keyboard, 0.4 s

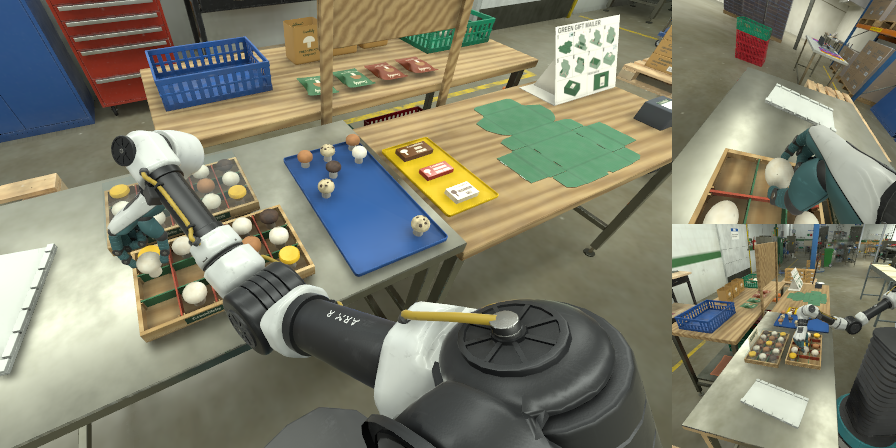R -355 514 380, 6 96 -26, -98 0 -22, 25, tips 15 19 125, 15 73 126, 7 44 67, -10 41 59, -22 41 53. Base. Head -43 46. Camera 1471, 1 73 68, 100 -2 0

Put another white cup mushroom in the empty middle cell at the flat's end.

> a10 s2 x15
